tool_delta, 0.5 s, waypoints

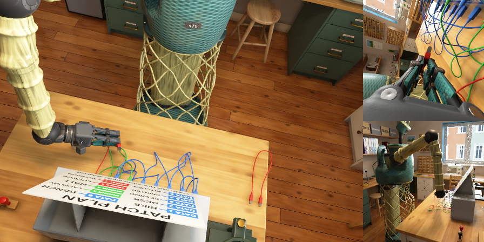R -136 970 463, 91 40 14, -38 92 -10, 11. Base. Camera 1146, 10 86 49, 99 -12 0

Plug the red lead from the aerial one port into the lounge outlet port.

R563537471540544515489 B500500500
